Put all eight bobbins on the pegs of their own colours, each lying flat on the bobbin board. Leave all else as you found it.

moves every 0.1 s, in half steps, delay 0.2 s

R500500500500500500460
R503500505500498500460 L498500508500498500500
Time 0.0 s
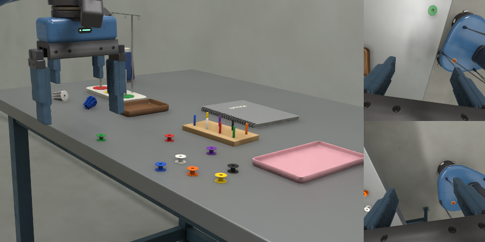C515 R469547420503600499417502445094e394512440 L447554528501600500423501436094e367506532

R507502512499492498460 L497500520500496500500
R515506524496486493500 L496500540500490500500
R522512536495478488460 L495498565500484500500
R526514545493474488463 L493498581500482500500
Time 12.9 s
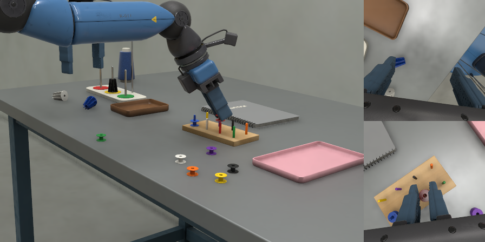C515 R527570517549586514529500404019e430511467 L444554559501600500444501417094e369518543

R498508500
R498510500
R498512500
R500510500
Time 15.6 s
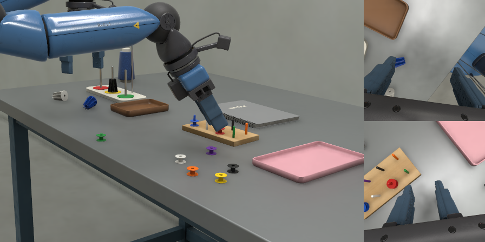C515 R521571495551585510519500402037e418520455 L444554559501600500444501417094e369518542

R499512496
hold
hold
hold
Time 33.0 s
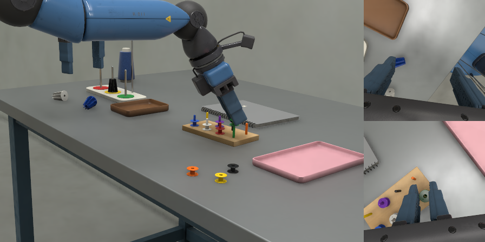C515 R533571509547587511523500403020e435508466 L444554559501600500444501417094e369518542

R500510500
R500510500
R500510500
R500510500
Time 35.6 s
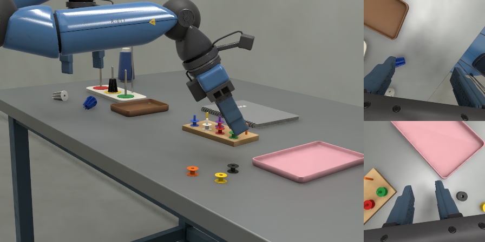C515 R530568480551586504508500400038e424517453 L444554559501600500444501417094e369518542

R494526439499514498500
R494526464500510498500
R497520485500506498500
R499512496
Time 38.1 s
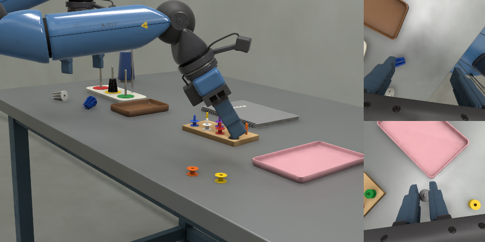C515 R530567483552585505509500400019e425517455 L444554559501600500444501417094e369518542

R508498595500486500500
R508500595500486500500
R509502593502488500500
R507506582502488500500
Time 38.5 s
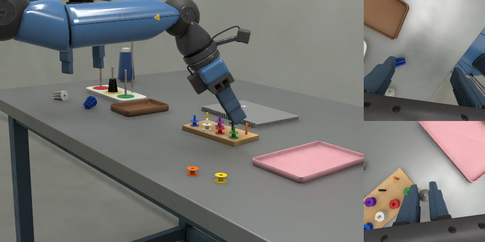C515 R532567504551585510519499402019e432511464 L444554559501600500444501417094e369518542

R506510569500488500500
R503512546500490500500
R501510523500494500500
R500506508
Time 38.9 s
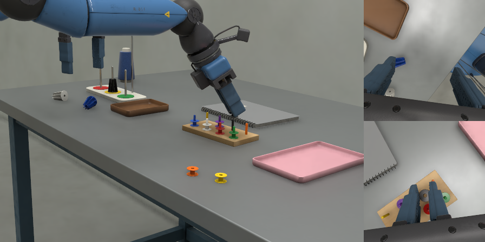C515 R534569522550585514528499404019e438504473 L444554559501600500444501417094e369518543

R500500502
hold
hold
R500500500
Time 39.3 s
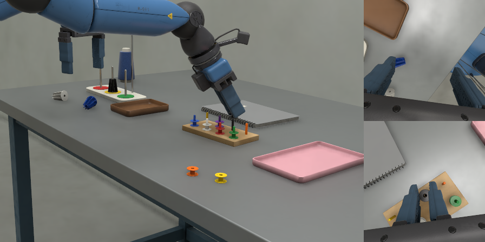C515 R534570524550585515530500404019e438503473 L444554559501600500444501417094e369518542

R500502500
R500504500
R500508500
R500510500
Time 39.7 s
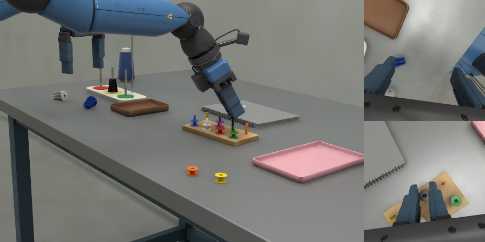C515 R534571524550585515530500404019e438503473 L444554559501600500444501417094e369518542

R499510498
R500510498
R500512500
R500510500
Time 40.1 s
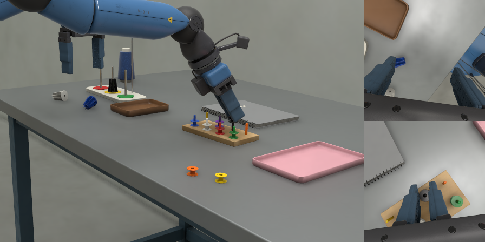C515 R534573524550585515530500404019e439503474 L444554559501600500444501417094e369518542

R498510500
R500510500
R500510500
R500508500502500500510
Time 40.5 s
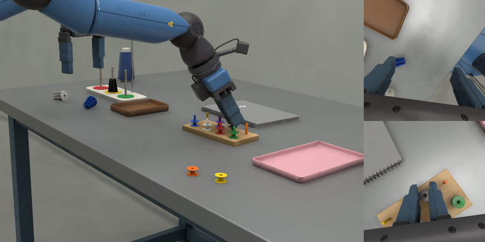C515 R534576524550585515530500404019e440502474 L444554559501600500444501417094e369518542

R498506500502500500509
R498504500
hold
hold
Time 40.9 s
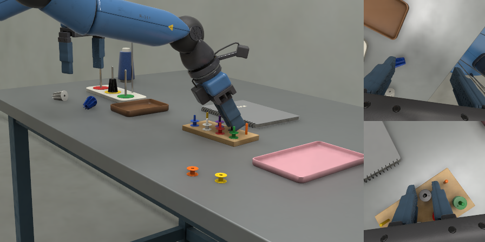C515 R534577524550585516530500404028e440501474 L444554559501600500444501417094e369518542

hold
R500484500
R499468496
R487462468498502500500
R476462439500504500509
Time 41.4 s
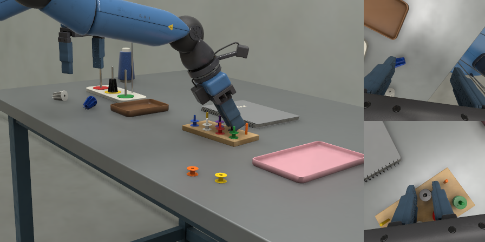C515 R534576524550585516530500404028e440502474 L444554559501600500444501417094e369518542

R467474416500510500500
R464486403500514500500
R463496398500516500500
R463500398500516502500
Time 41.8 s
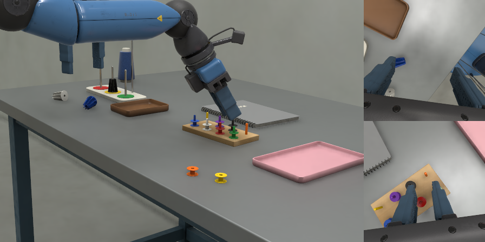C515 R528568509551585513525500403028e427515462 L444554559501600500444500417094e369518543

R461502396500516502500
R461504396498518500500
R461508398498518500500
R462512400500516502500
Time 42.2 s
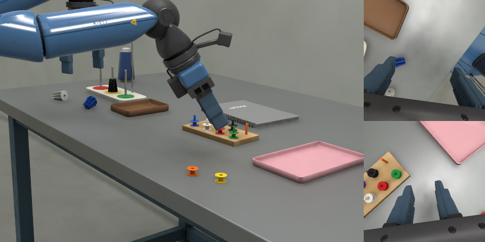C515 R520568486551586507513500401037e414522452 L444554559501600500444500417094e369518543

R468518412500516502500
R474524428500516502500
R482526455500512500500
R493524480498506500500
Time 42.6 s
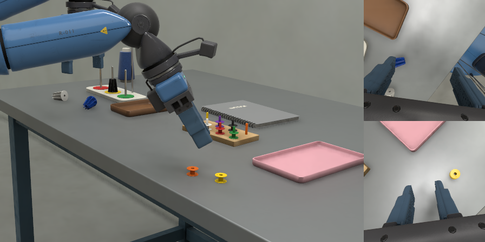C515 R512571466551586500500500400037e404524445 L444554559501600500444501417094e369518542

R498514493
hold
hold
hold
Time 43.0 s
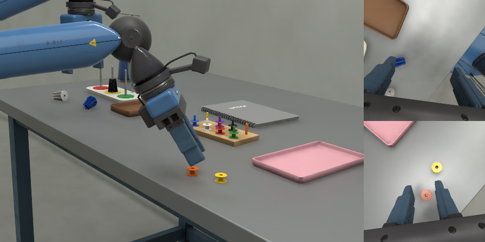C515 R511575461551586498496500400037e403525445 L444554559501600500444501417094e369518542

R500508500
R500518500500502500500
R500520500
R500518500500500500463
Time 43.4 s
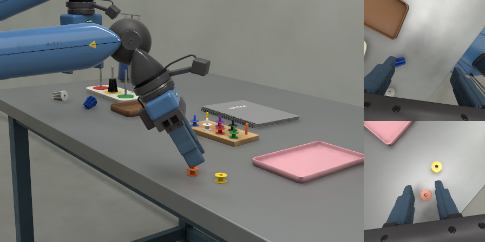C515 R511577461551586497495500400037e403525445 L444554559501600500444501417094e369518542

R500512500
R500506500
R500502500
hold
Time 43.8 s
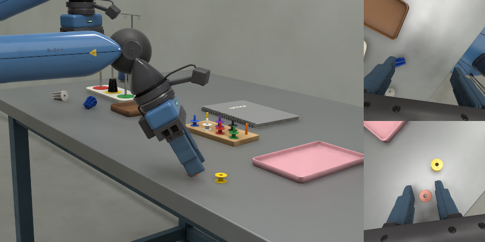C515 R511580461551586497495500400037e403525445 L444554559501600500444501417094e369518542

hold
hold
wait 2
R500486500500498500500
R501468504500496500500
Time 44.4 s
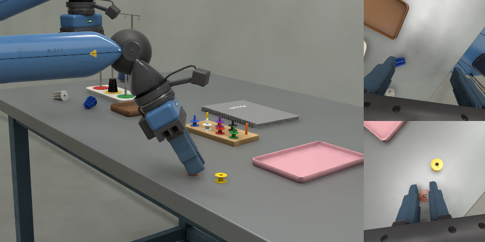C515 R511580461551586497495500400019e403525445 L444554559501600500444501417094e369518542

R511454523500494500500
R526446545500490500500
R537456567500488500500
R546472581500488500500
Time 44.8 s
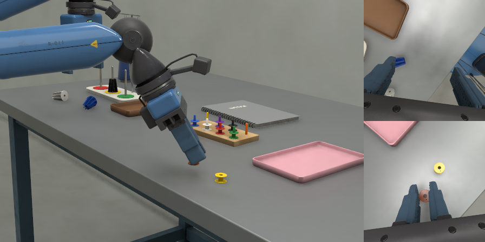C515 R513572465551586499499500400019e406524446 L444554559501600500444501417094e369518542

R549484588500488500500
R549492588502488500500
R549496588502488500500
R547498587500488500500
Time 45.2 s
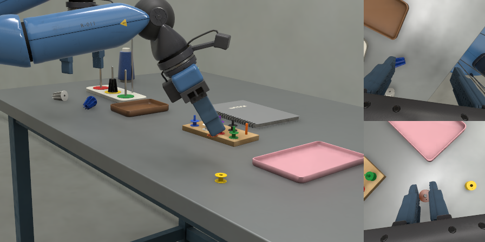C515 R523567483551586504508499400019e420519454 L444554559501600500444501417094e369518542

R547500587500490500500
R547502587502490500500
R543506578502488499500
R536510564500488498500
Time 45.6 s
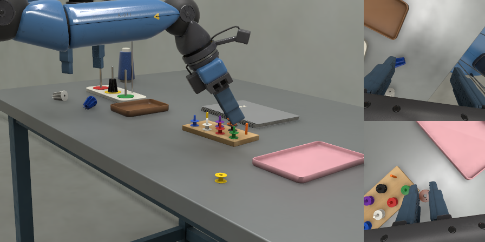C515 R534567503550586508517500401019e434509465 L444554559501600500444501417094e369518542

R525512543500492500500
R513510524500496500500
R504506509
hold
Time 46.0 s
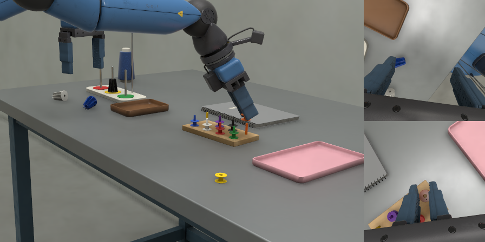C515 R541570516549586512523500403019e443500472 L444554560501600500444501417094e369518542

hold
hold
hold
R500504498
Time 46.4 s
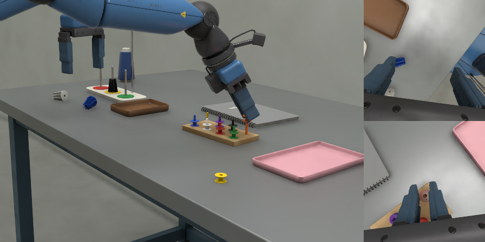C515 R541570516550586512524500403019e444500472 L444554559501600500444501417094e369518542

R499506498
R498508500
R498510500
R500510500
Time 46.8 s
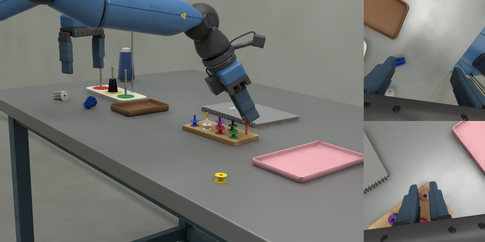C515 R541571516550586512524500403019e444499472 L444554559501600500444501417094e369518542

R500510500
R500510500
R498510500
R500510500
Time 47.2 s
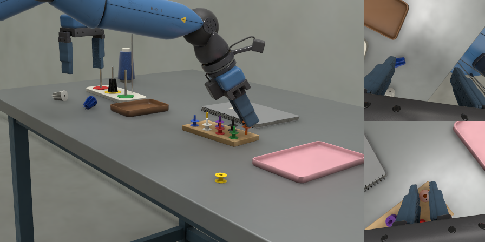C515 R541574516550586512524500403019e445498473 L444554559501600500444501417094e369518542

R500510500
R500508500
R500510500500498500510
R500508500500498500508
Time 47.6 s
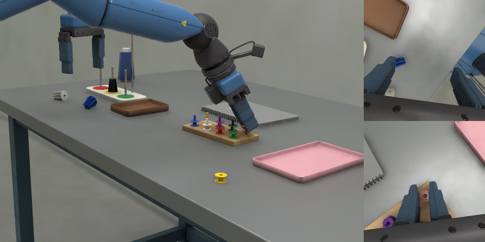C515 R541576516550586512524500403019e446497473 L444554559501600500444501417094e369518542

hold
hold
hold
hold
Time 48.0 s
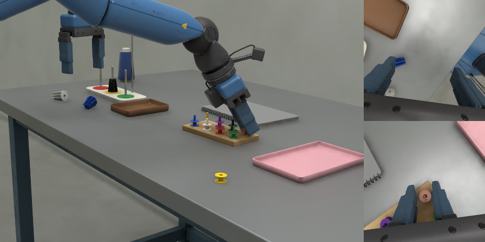C515 R541577516550586512525500403027e447496474 L444554559501600500444501417094e369518542

R498484500
R497470495
R491462469500504500500
R482462440500506500510
R473474415500510500500
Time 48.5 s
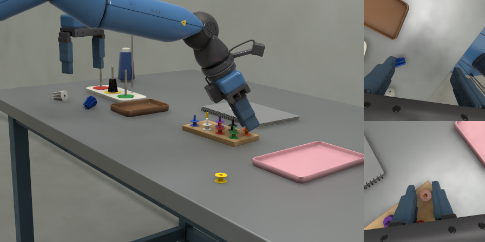C515 R541574516549586512525500403027e445499472 L444554559501600500444501417094e369518542

R470486402500514500500
R469496398500516500500
R471500398500516500500
R471502398500518500500
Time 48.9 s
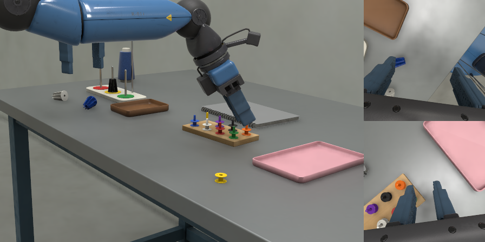C515 R535568496550586508516500401037e430514459 L444554559501600500444501417094e369518542

R469504398500518500500
R469506398500518500500
R471510400498518500500
R474520411498516500500
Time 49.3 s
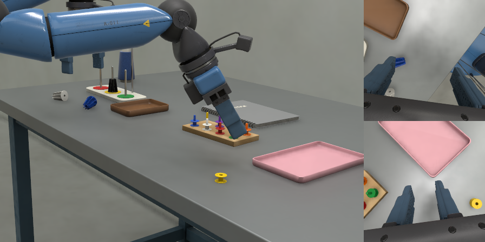C515 R528568473551586502503501400037e420520450 L444554559501600500444500417094e369518543

R479526427500514500500
R486524455500512500500
R495522480498508500500
R498514493
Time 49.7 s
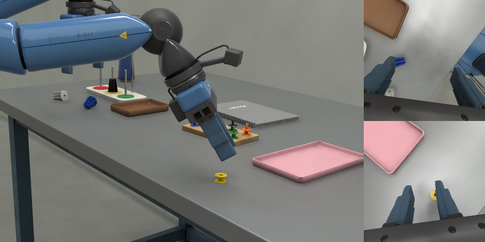C515 R523573455551586496491501400037e413522445 L444554559501600500444501417094e369518542

hold
hold
hold
R500508500
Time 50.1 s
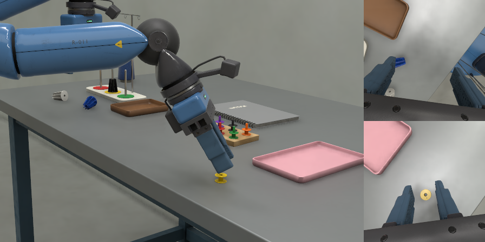C515 R522575454551586494489500401037e413522445 L444554559501600500444501417094e369518542

R500518500
R500520500
R502518500500500500463
R500512500
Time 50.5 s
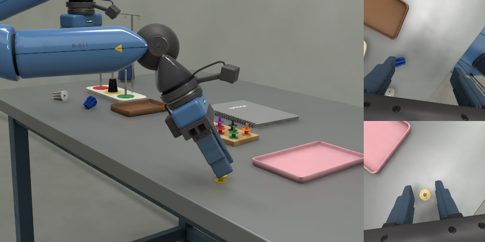C515 R522578454551586494489500401037e413522445 L444554559501600500444501417094e369518542

R500506500
hold
hold
hold
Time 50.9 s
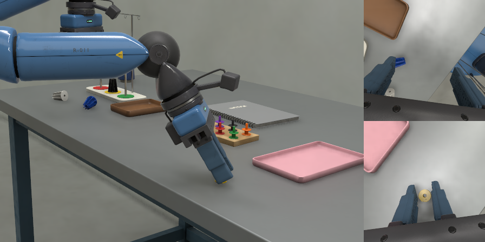C515 R523580454551586494489500401020e414522445 L444554559501600500444501417094e369518542

R500486502500498500500
R499470506500496500500
R499456529500490500500
R499448555500486500500
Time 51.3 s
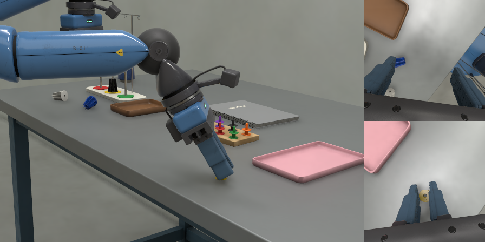C515 R522577454551586495490500400019e413522445 L444554559501600500444501417094e369518542

R498458578500486500500
R498472594502484500500
R501482599502482500500
R501490599500484500500
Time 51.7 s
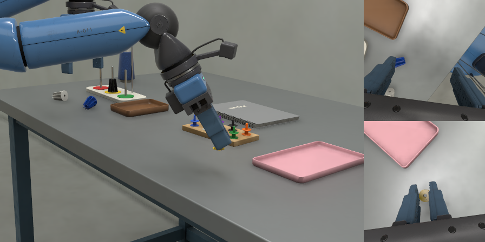C515 R522568471552586501502500400019e415522449 L444554559501600500444501417094e369518542

R499494598500484500500
R496496600500484500500
R496498600502484500500
R496500600502484500500
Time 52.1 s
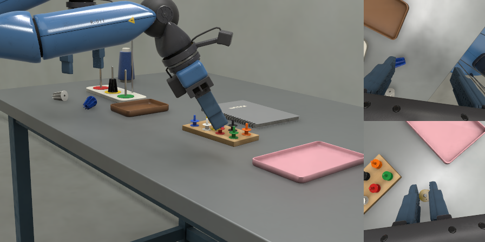C515 R522567493551586507514499401019e419519456 L444554559501600500444501417094e369518542

R498500600500482500500
R499500598500482500500
R499502598502484500500
R497504598502484500500
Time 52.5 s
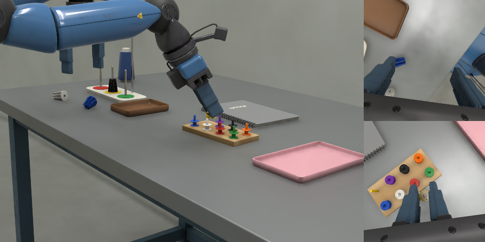C515 R521567515549586513527499404019e425515465 L444554559501600500444501417094e369518542

R497506590500484500500
R499508574500484500500
R498508549502488500500
R498510526502494500500
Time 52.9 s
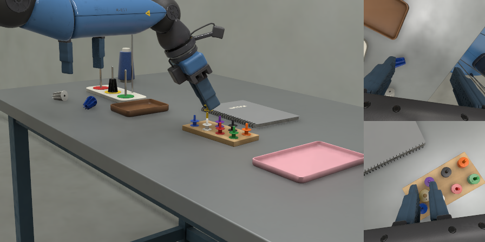C515 R521569535547586519538500408019e430508475 L444554559501600500444501417094e369518542

R498506510
hold
R500498500
hold
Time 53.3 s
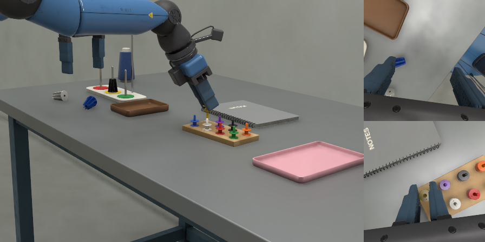C515 R520570539547586521541500409019e432506477 L444554559501600500444501417094e369518542

hold
R500502500
R500506500
R500508500
R500508500
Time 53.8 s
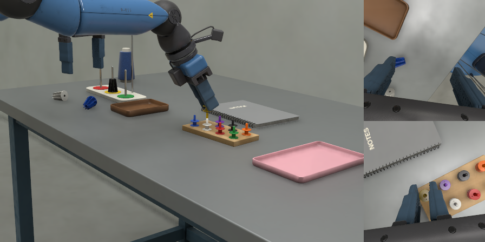C515 R521571539547586521541500409019e432506477 L444554559501600500444501417094e369518542

R500510500
R500510500
R500510500
R500510500
